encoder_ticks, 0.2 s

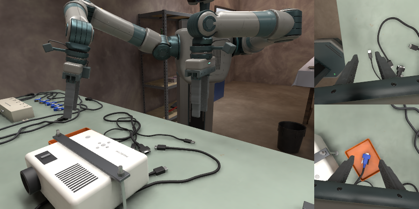R joints -30 120 16 100 98 -73 106, 536 -604 925, 3 -26 -96, -99 -13 0, 72. L joints 99 -8 -92 69 -81 90 -52, 600 -172 921, 0 0 -100, 78 -62 0, 50. Torso joints 593. Camera 1194 -345 1137, -95 6 -30, 7 100 -4
1702,3417,2228,3189,3162,1223,3256,72,3177,1962,1002,2834,1132,3074,1459,50,593

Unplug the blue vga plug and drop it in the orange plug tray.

1702,3417,2229,3189,3163,1223,3256,72,3145,1923,979,2819,1108,3040,1524,50,593
